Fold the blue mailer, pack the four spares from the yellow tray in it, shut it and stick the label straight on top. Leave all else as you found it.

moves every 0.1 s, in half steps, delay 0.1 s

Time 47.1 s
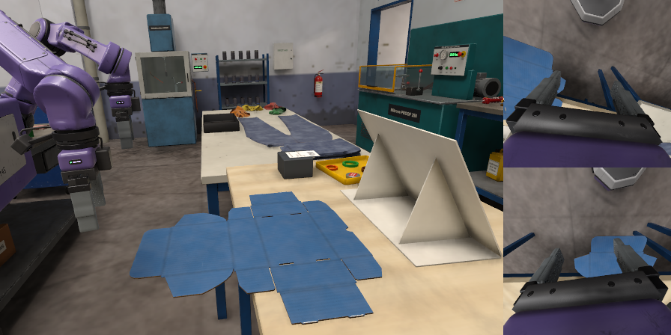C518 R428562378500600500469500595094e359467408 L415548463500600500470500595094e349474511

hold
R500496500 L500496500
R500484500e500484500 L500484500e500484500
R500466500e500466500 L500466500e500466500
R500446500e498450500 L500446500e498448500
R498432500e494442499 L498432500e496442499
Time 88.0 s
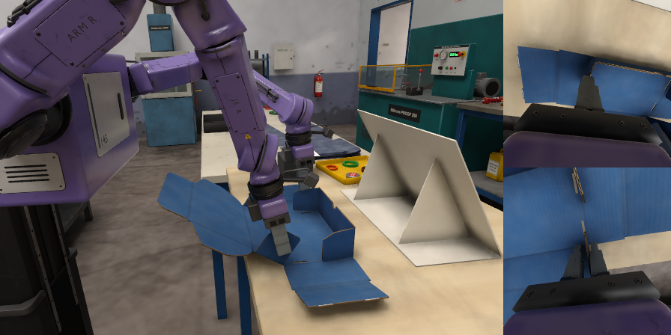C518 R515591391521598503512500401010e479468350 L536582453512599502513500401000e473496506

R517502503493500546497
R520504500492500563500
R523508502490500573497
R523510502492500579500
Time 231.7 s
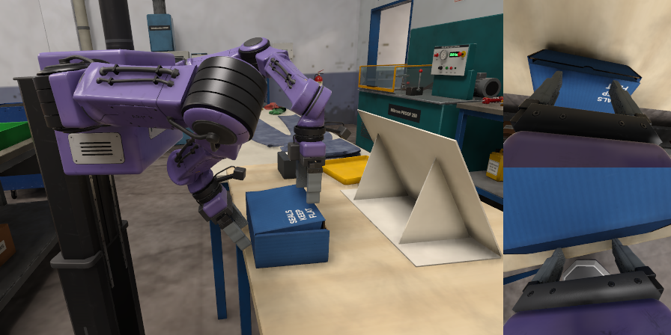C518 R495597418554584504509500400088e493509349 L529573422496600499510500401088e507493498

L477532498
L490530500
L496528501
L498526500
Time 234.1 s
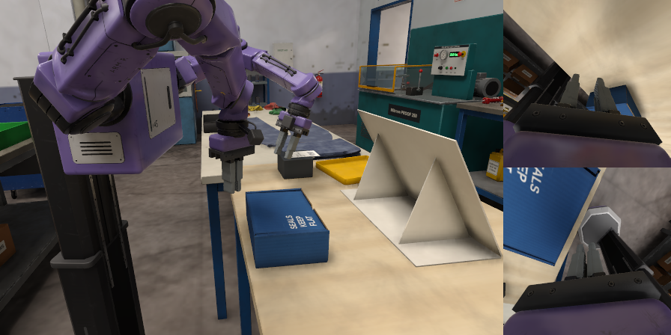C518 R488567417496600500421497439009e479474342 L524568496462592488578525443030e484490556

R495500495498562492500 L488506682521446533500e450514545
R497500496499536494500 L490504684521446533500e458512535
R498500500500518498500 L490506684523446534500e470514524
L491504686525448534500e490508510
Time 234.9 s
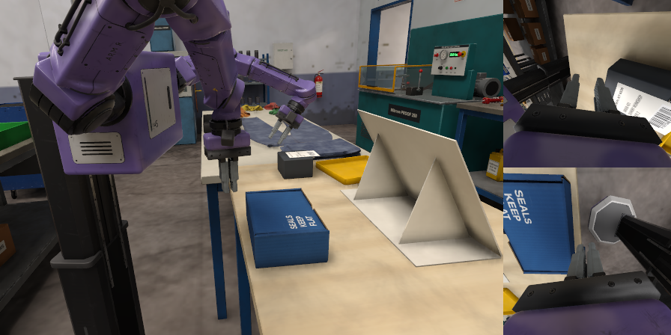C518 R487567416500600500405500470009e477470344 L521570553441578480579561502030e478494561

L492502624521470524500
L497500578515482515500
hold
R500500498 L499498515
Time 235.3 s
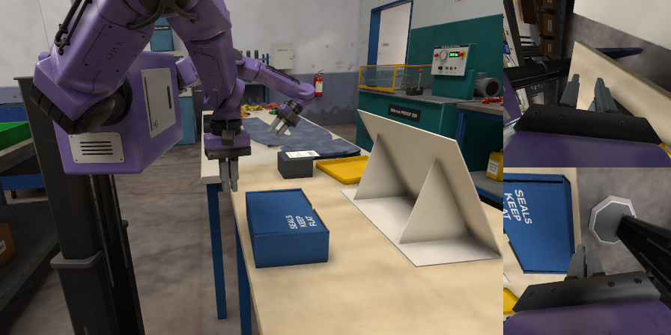C518 R487567416500600500405500470009e478470344 L521570572434572477569569522030e484498557

hold
hold
hold
hold
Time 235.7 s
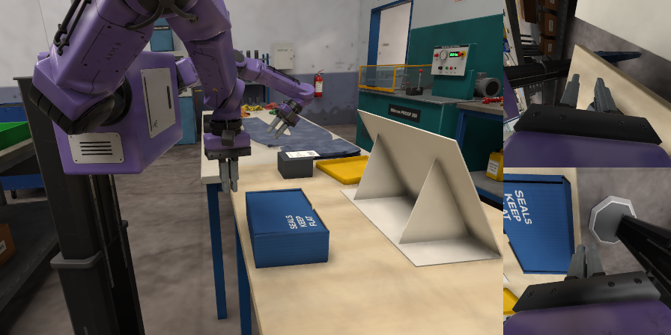C518 R487567416500600500405500470009e478470344 L520570573434572478568569523030e484498557

B501500499
B507500489
B517500472
L505500497 B527499452
R509504494 L513502493 B533498441
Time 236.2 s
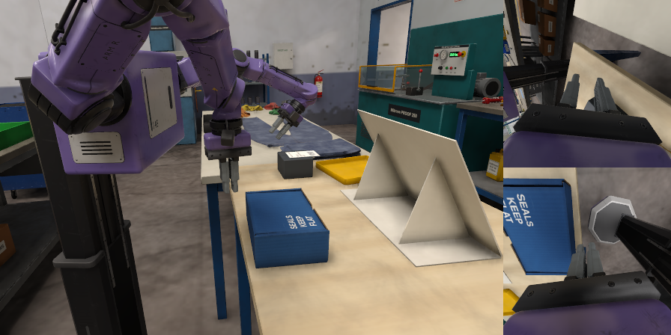C518 R489566413500600500403500474009e477470339 L529570569434572481570569520030e497498552

B534498440
B530499451
B520499468
L489498506
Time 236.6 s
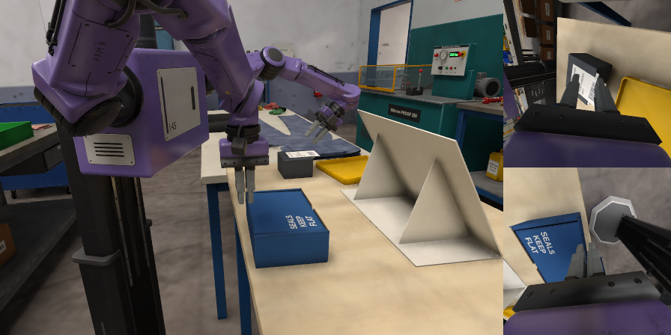C518 R498567399499600500401499489009e473470330 L562570546431572492571570509030e524498537

R491496508 L487498509
hold
hold
hold
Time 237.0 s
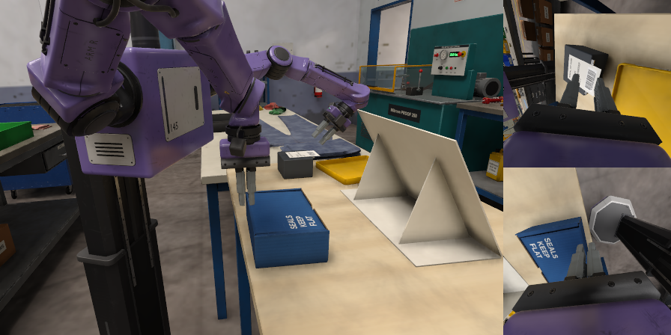C518 R497567399500600500400500490009e473470330 L562570546431572492572569508030e524498538

hold
hold
hold
hold
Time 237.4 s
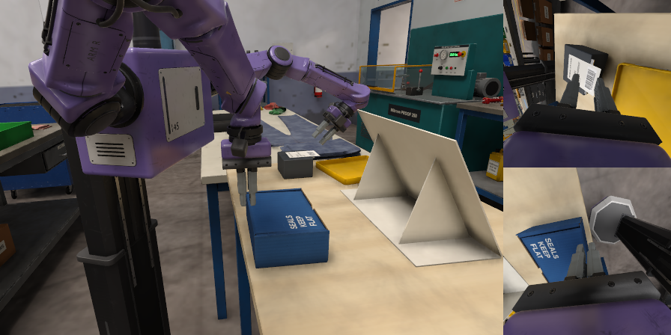C518 R498567399500600500400500490009e473470330 L563570545431572492571569508030e524498537

hold
hold
L497540476
L491574457
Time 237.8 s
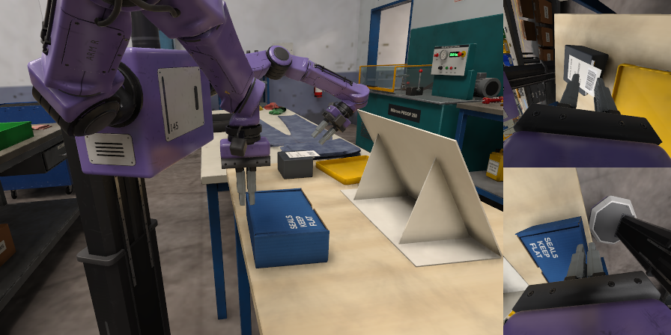C518 R497567399500600500400500490009e473470330 L562570545431572492571569508030e524498537

L481580455500502500500
L475556468
L476524484
L478508494
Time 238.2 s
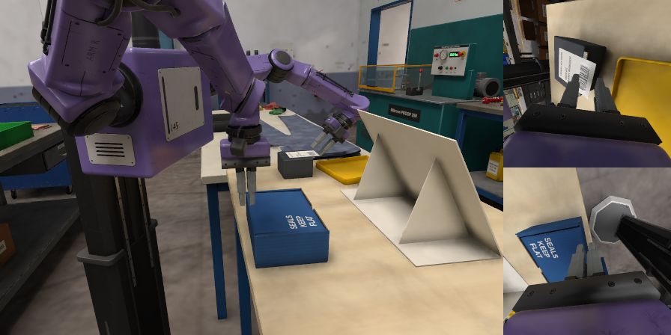C518 R498567399500600500400500490009e473470330 L560581539431572493571570508030e524501538

hold
hold
hold
hold
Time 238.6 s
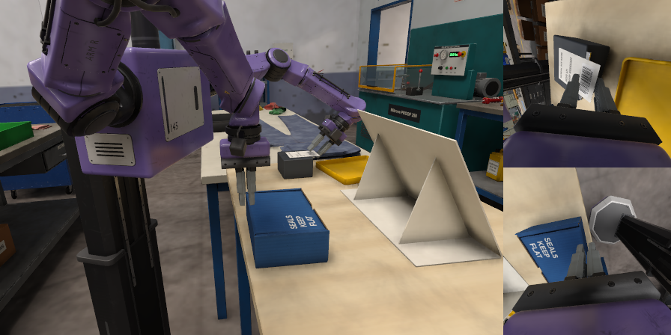C518 R497567399500600500400500490009e473470330 L557582539431572493572569508030e523500539

L500500500500500500497
hold
L500500500500500500497
hold
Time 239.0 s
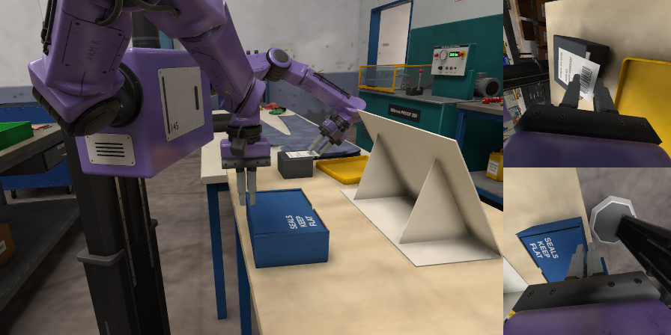C518 R497567399500600500400500490009e473470330 L558582539431572493572569508024e523500539

L500500498500500500497
hold
L500498500500500500497
hold
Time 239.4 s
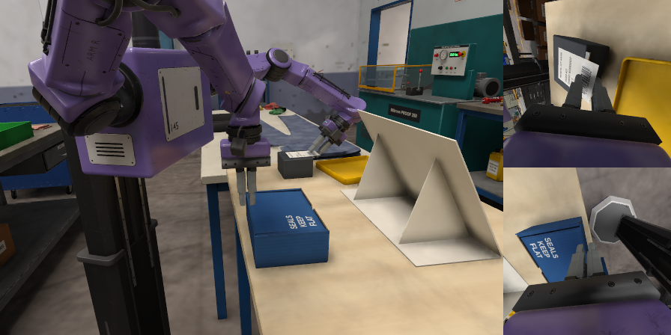C518 R498567399500600500400500490009e473470330 L558582539431572493572569508018e523500539

L498500500500500500497
hold
L500500500500500500497
L500500500
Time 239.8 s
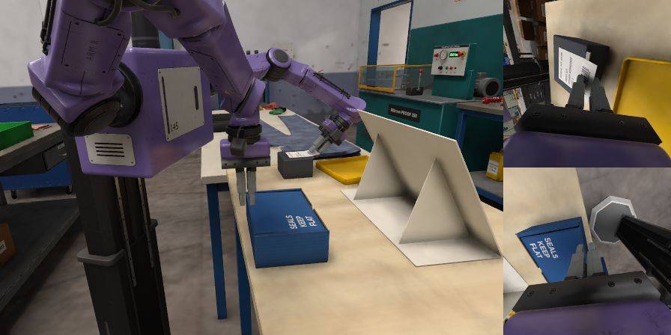C518 R497567399500600500400500490009e473470330 L557582539431572493572569508013e523500539

L500500500500500500497
hold
L500500500500500500497
L498494500
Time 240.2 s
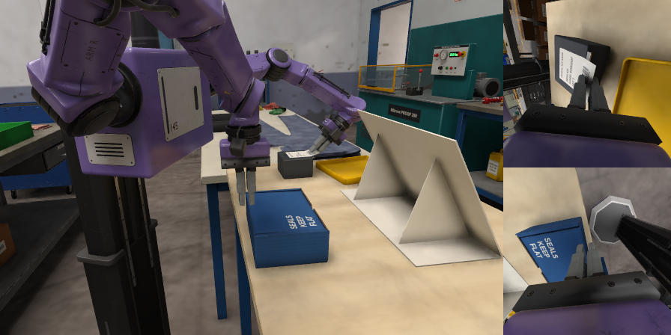C518 R497567399500600500400500490009e473470330 L557581539431572493571570508011e523500539

L498490500
L496482501500500498497
L494472501
L492462500
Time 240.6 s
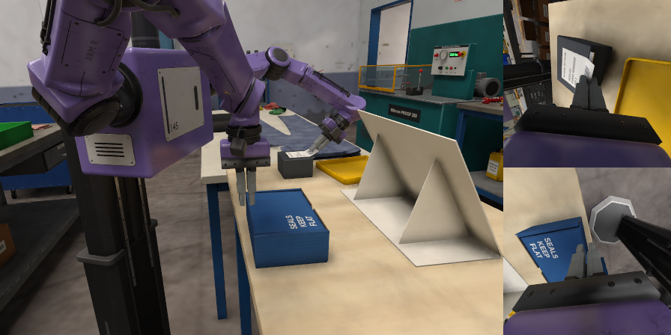C518 R497567399500600500400500490009e473470330 L557579539430571493571570508003e522498540

L492448500500500498497
L490436500
L490424500e472464522
L489416498e471462518
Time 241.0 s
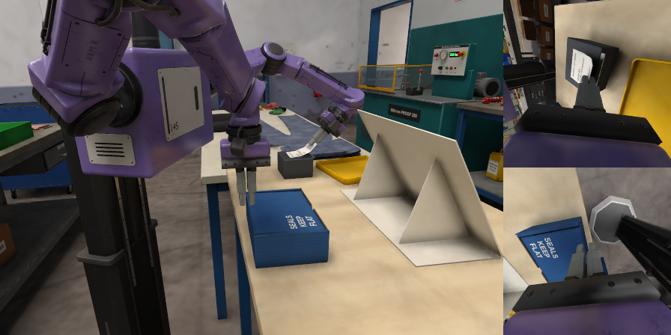C518 R497567399500600500400500491009e473470330 L555571539431572492572569508000e518492543

L480408482e463454520
L460402455e448444525
L444416415e449442520
L437446372500502502500e463454509
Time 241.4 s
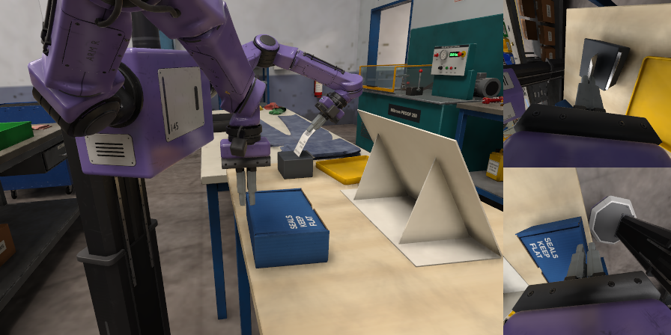C518 R498567399500600500400500490009e473470330 L552557535432573492572569508000e510484547

L439476341e489468494
L446496321e512478479
L449504317
L448508315
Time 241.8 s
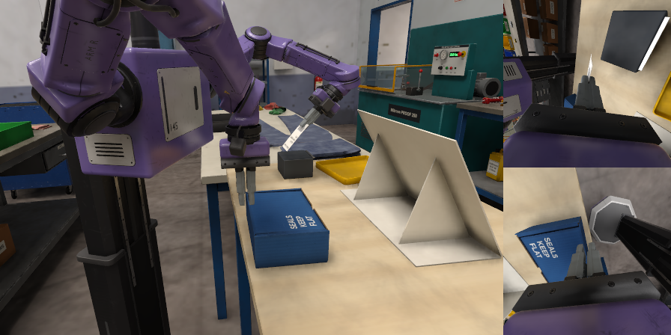C518 R497567399500600500400500490009e473470330 L542552512431572494572569508000e510480545

L446508315
L446506313e551480429
L446506313e555484418
L448506313498500500500e555488409
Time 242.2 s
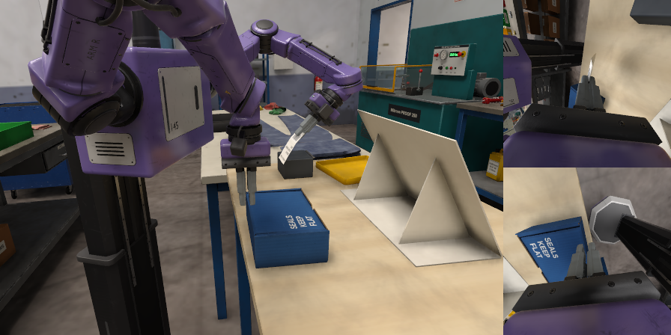C518 R497567399500600500400500490009e473470330 L534553483431572494572569508000e517476535

L448508313
L446508313
L446508313
L446508313
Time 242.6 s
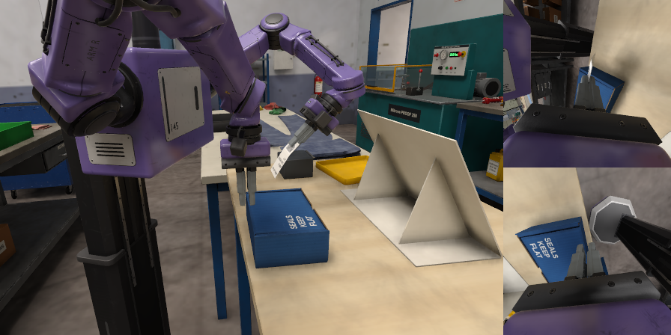C518 R497567399500600500400500490009e473470330 L526554454431572495572569507000e526474517

L451508326
L456506354
L468504394
L479502439
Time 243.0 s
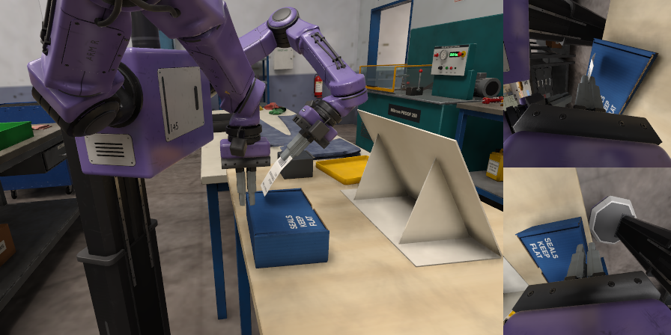C518 R497567398500600500400500491009e473470330 L518555428431572495572569507000e529474498

L491502473
hold
hold
hold
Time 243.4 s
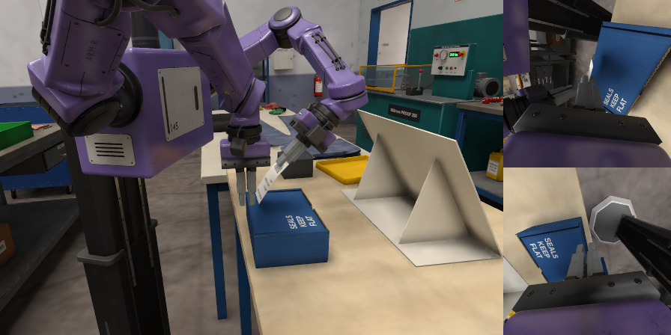C518 R497567399500600500400500490009e473470330 L517555423431572494572569507000e530475495

L500514498
L500528498e510520498
L500538500
L504538501
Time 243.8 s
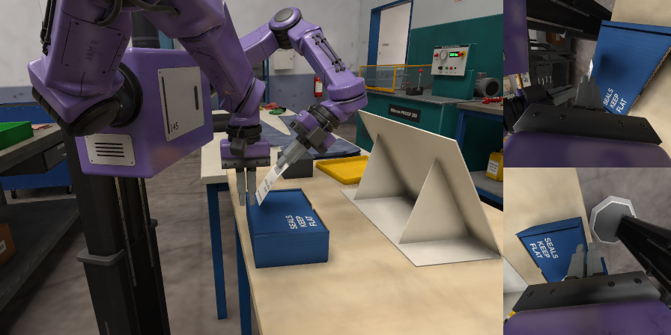C518 R497567399500600500400500490009e473470330 L517557423431572494572570507000e531477495

L515536503
R501502506 L527538503
R511508536 L533544503499500504500
R523516573500500502500 L538548505498500509500
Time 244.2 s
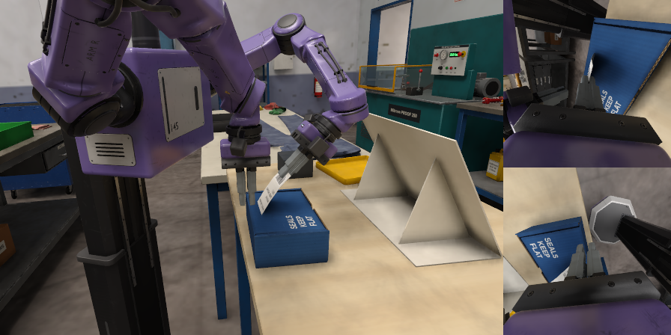C518 R497567399500600500400500491009e474470331 L519563423431572494571570507000e533481494

R533524603499500504500e590506600 L534554505499500515500
R539530614e591518608 L532556506497500517500
R541548604501500504500 L524554505499500516500
R541564580 L516550501499500515500
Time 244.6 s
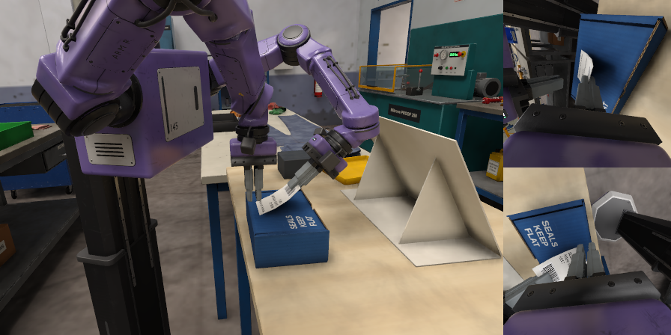C518 R503571414498600499400498491009e488472347 L525572424425566493566575506000e536491491

R530568547502500502500 L508534498
R517560521 L504518497499500504500
R507540507
hold
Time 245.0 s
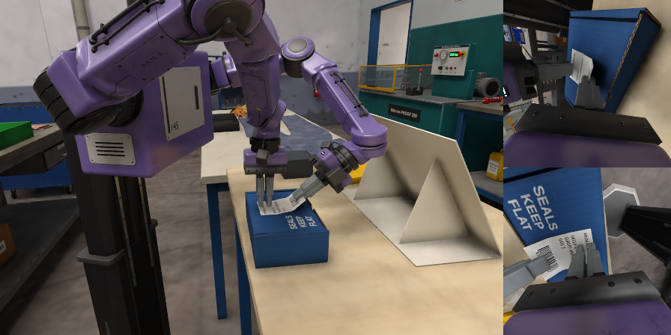C518 R507581422497600500401497491009e495478355 L526577424422562493562578506000e537495489

L498500500500500500500
hold
hold
L498500500498500500520
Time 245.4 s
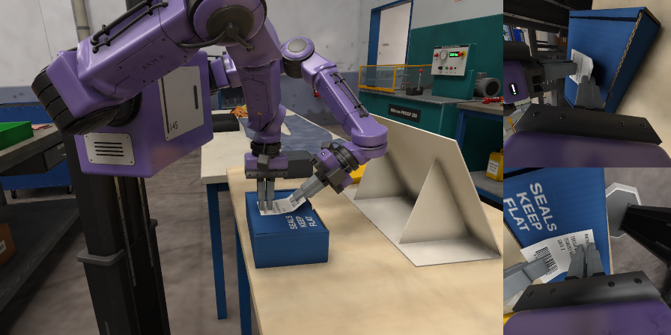C518 R507581422497600500401497490009e495478355 L526577424422562493562578506000e537495489

hold
hold
L502500502500500500500
L502498502502500489500
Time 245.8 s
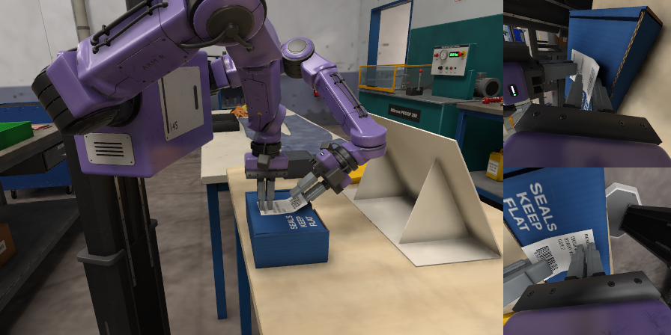C518 R508581422497600500400497490009e495478355 L526577424422562493562578506020e537495489

L502498502503500473500
L502494502505500452500
L506492501506500438500
L511490502507500433500
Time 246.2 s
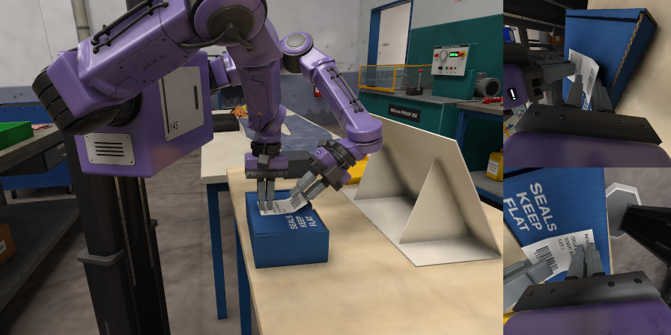C518 R508581422497600500400497490009e495478355 L526577424432573494573568507020e534486490

L517490503506500438500
L523488503506500448500e462424491
L531486504504500458500
L538482505503500473500
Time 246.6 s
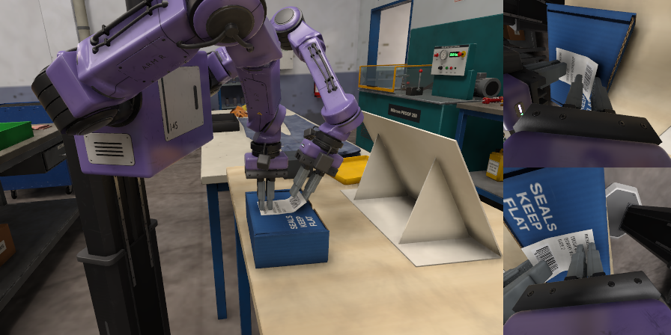C518 R508581422497600500400497490009e495478355 L528575424460592496591540509020e528472489

L546474505
L544476503501500494500
L531482504
hold
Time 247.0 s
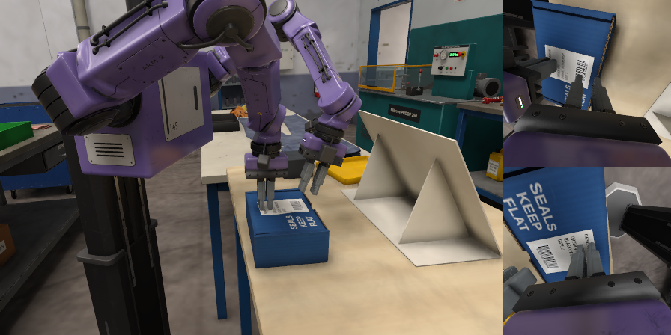C518 R508581422497600500400497490009e495478355 L535571425469595497595531509020e527470489

hold
hold
hold
R502492502 L504466520500500500540
R513478502 L506434542500500500540
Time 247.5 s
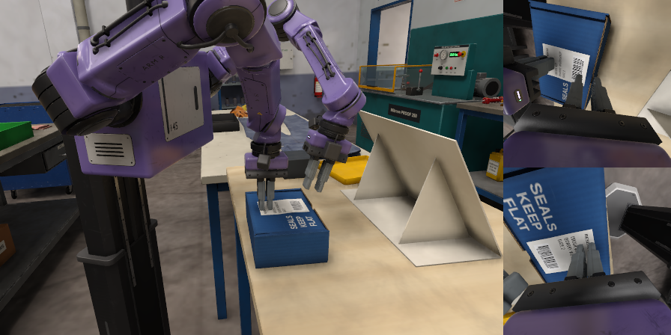C518 R508581422497600500400497490009e495478355 L536571425469595497595531509020e526469490

R546478505e501504496 L512420579500500500540
R573488508e511520502 L512432610500500500524
R567512507e518532509 L514448632
R544530505e516530511 L518458637
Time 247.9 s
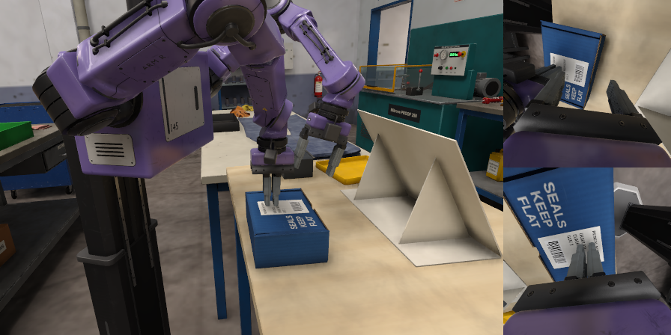C518 R514579423497600500400497491009e496480355 L538559437470595497595530509080e521462504

R519528502 L514464622
R506514501 L509472596
R504492499 L504482558
R512478500
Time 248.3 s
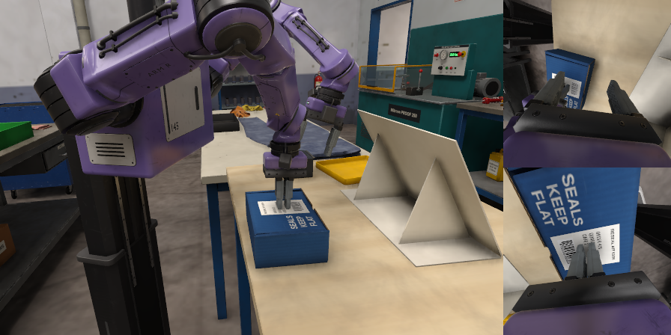C518 R518581423497600500400497491009e497482356 L540554455470595496595531509080e515461519

R541478502
R566488505 L502500502
R560514506e517530515
R538528505e517532513
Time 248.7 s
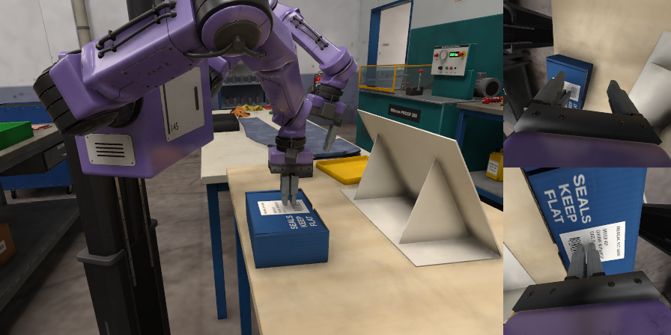C518 R525579423497600500400497491009e497483357 L541553458469595497595531509080e515461519

R515528501
hold
hold
hold
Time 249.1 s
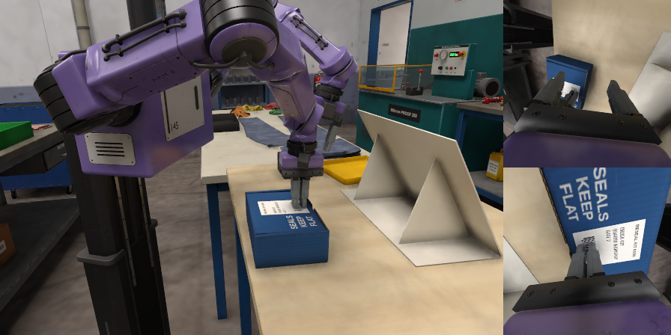C518 R528582424497600500400497491009e499485358 L540553458469595497595531509080e515461519

hold
hold
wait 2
L504500499
hold
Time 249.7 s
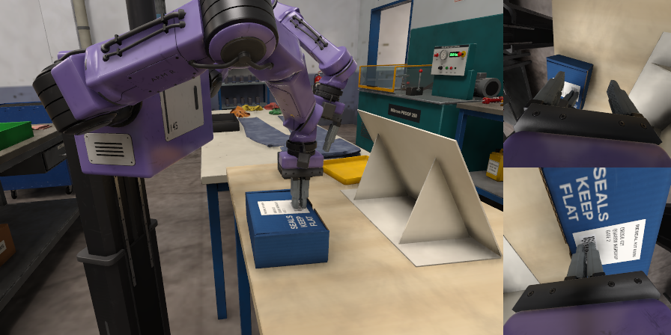C518 R528582424497600500400497491009e499485358 L540553458469595497595531509080e515461519

hold
L502502500
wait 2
R502472481500500500540
R504438460500500500540
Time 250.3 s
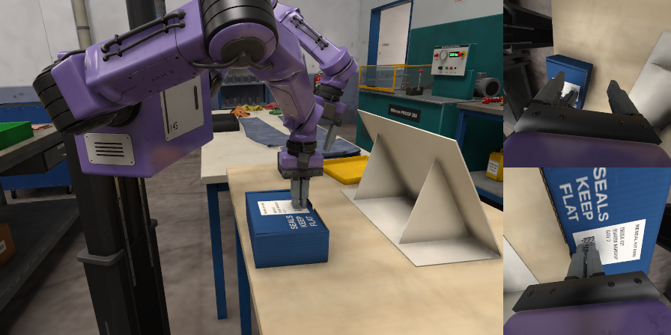C518 R528582424497600500400497491009e498485358 L541553458469595497595531509080e515461519

R509418425500500500540e457458427
R508420396500500500531e445464407
R509434374e437474399
R512442365e431482400
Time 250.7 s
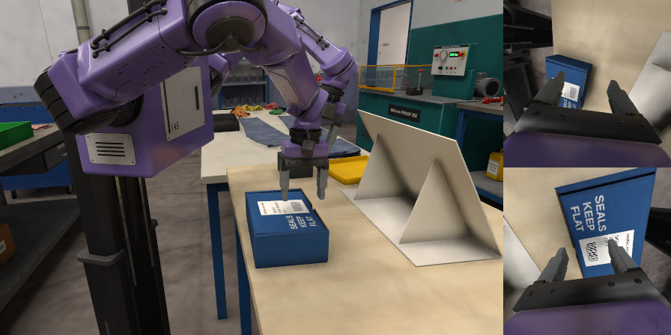C518 R529571412497600500400497491080e491479345 L541553458469595497595531509080e515461519

R513444363e428488404
R512446367
R510452386
R506462409
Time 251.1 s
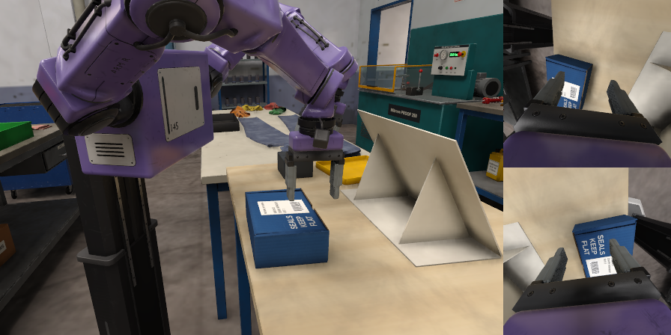C518 R531562391497600500400497491080e479477331 L541553458469595497595531509080e515461519

R505476442
hold
hold
hold
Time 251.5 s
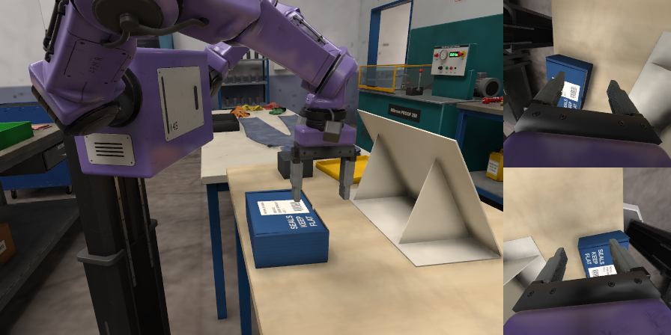C518 R532558381497600500400497491080e475477327 L541553458469595497595531509080e515461519

hold
hold
hold
hold
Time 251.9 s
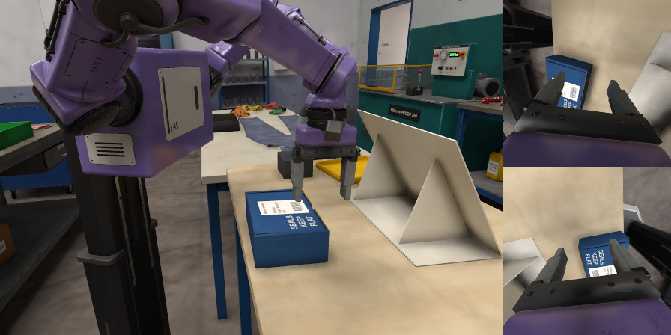C518 R532558381497600499400497491080e475477327 L541553458469595497595531509080e515461519

hold
hold
hold
hold
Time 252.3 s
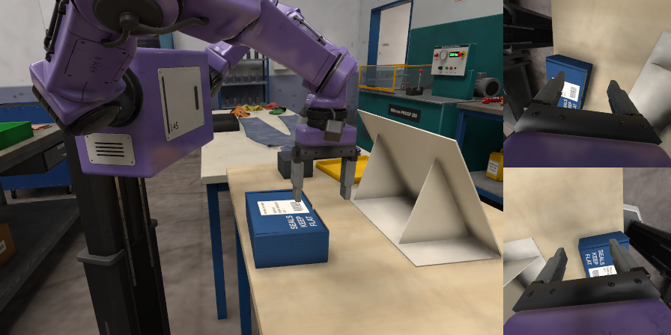C518 R532558381497600499400497491080e475477327 L541553458469595497595531509080e515461519

hold
hold
hold
hold
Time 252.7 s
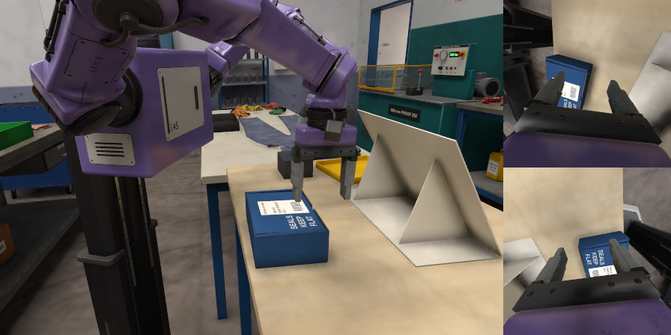C518 R532558381497600499400497491080e475477327 L541553458469595497595531509080e515461519

done
